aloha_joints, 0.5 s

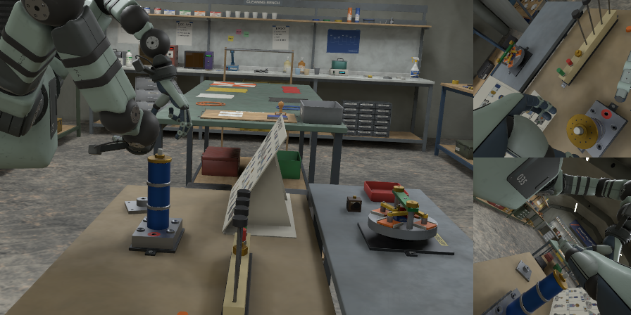R joints 159 42 -14 141 -31 -31 -103, 300 -124 221, 1 47 -88, 1 88 47, 25, tips 46 87 62, 22 120 81, 4 128 85, -14 121 82. L joints 143 16 68 116 56 -26 -5, 381 12 280, -33 7 -94, -88 32 34, 62, tips 13 -2 105, 20 -76 105, 6 -76 106, -9 -34 56. Torso joints 710. Base. Camera 264 -1320 502, 21 95 -21, 98 -21 4
[2.502, 0.283, 1.187, 2.024, 0.972, -0.456, -0.082, 0.77, 0.013, -0.002, 0.105, 0.020, -0.076, 0.105, 0.006, -0.076, 0.106, -0.009, -0.034, 0.056, 2.778, 0.732, -0.243, 2.458, -0.542, -0.548, -1.791, 0.31, 0.046, 0.087, 0.062, 0.022, 0.120, 0.081, 0.004, 0.128, 0.085, -0.014, 0.121, 0.082, 0.710, 0.000, 0.000, 0.000]

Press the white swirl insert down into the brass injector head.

[2.516, 0.756, 1.066, 2.279, 0.901, -0.295, -0.611, 0.77, 0.013, -0.002, 0.105, 0.020, -0.076, 0.105, 0.005, -0.076, 0.106, -0.009, -0.034, 0.056, 2.512, 0.560, 0.163, 2.392, -0.596, -0.267, -1.597, 0.31, 0.046, 0.087, 0.062, 0.022, 0.120, 0.081, 0.004, 0.128, 0.085, -0.014, 0.121, 0.082, 0.710, 0.000, 0.000, 0.000]
